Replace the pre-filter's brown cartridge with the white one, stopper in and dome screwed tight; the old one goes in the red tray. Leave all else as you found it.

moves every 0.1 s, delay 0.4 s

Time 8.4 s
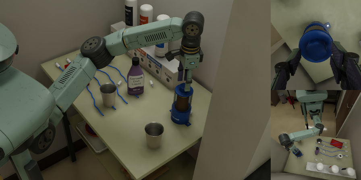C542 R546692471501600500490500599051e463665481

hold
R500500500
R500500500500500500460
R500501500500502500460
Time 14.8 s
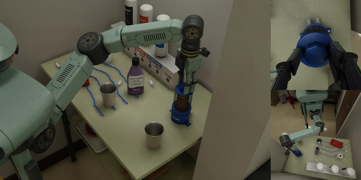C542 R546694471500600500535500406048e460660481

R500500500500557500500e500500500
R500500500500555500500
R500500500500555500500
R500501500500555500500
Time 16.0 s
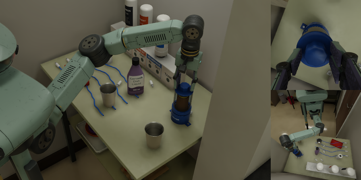C542 R546694471500600500415500552048e461663482

R500501500499534500460
R500500500500521500460
R500499500500507500460
R500499500500489500460
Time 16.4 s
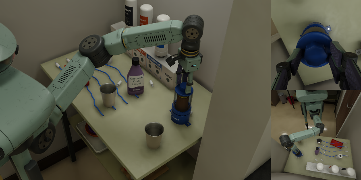C542 R546694471500600500477500597048e461664482

R500499501500472500500
R500499500500457500500
R500499500500447500500e497490498
R500499500500444500500
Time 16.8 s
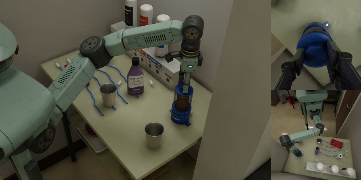C542 R546694471500600500501500600036e462665482

R500498501500445501500
R500498501500444501500
R500498500500443500500
R500497500500444501500
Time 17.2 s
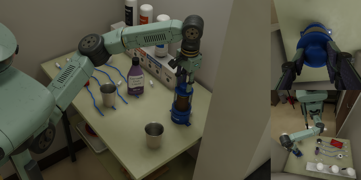C542 R546694471500600500440500580036e461663482

R500497500500443501500
R500497500500443501500
R500497500500444501500
R500497500500444501500
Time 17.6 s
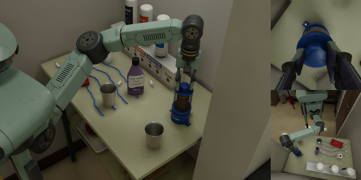C542 R546694471500600500401500510036e460659481

R500497500500444501500
R500497500500443501500e501496497
R500497500500444501500
R500497500500443501500e502496496
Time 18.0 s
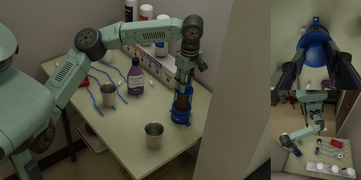C542 R546694471500600500425500434036e458656480

R500497500500443500500e502501499
R500497500500443500500
R500497500500444500500e502500499
R500497500500443500500e502501500
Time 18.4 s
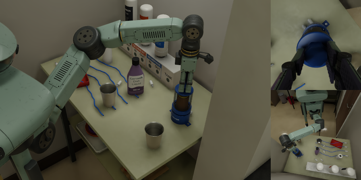C542 R546694471500600500498500400036e458653479

R500497500500443500500
R500497500500445500500e501500499
R500497500500444500500
R500497500500443500500e500498499
